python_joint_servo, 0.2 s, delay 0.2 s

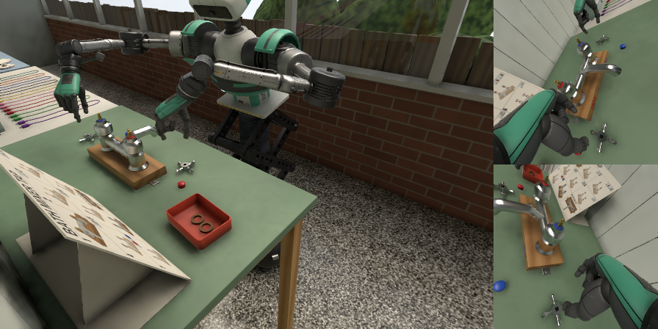R joints 106 55 -85 83 102 -64 -19, 619 -233 966, 0 -1 -100, 70 72 -1, 33, tips 15 15 125, 15 81 126, 6 44 74, -10 40 66, -21 39 60. L joints 96 64 -72 111 91 -66 3, 523 169 974, 1 -1 -100, -71 71 -1, 31, tips 15 -15 125, 15 -79 126, 6 -43 74, -10 -40 66, -22 -39 60. Torso joints 183. Base. Camera 943 839 1380, -61 -56 -56, -66 75 -4
right.servo_j([1.844, 0.964, -1.475, 1.457, 1.782, -1.118, -0.333])
right.gripper.move(0.033)
right.move_thumb(0.015, 0.015, 0.125)
right.move_index(0.015, 0.081, 0.126)
right.move_middle(0.006, 0.044, 0.074)
right.move_ring(-0.010, 0.040, 0.066)
right.move_little(-0.021, 0.039, 0.060)
left.servo_j([1.682, 1.114, -1.249, 1.945, 1.594, -1.151, 0.045])
left.gripper.move(0.031)
left.move_thumb(0.015, -0.015, 0.125)
left.move_index(0.015, -0.079, 0.126)
left.move_middle(0.006, -0.043, 0.074)
left.move_ring(-0.010, -0.040, 0.066)
left.move_little(-0.022, -0.039, 0.060)
torso.move(0.183)
base.move(0.000, 0.000, 0.000)

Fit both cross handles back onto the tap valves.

right.servo_j([1.697, 1.019, -1.471, 1.433, 1.793, -1.012, -0.461])
right.gripper.move(0.029)
right.move_thumb(0.016, 0.015, 0.124)
right.move_index(0.015, 0.076, 0.126)
left.servo_j([1.529, 1.179, -1.304, 2.007, 1.485, -0.999, 0.030])
left.gripper.move(0.027)
left.move_thumb(0.015, -0.016, 0.125)
left.move_index(0.014, -0.076, 0.126)
left.move_middle(0.007, -0.043, 0.074)
left.move_little(-0.021, -0.039, 0.060)
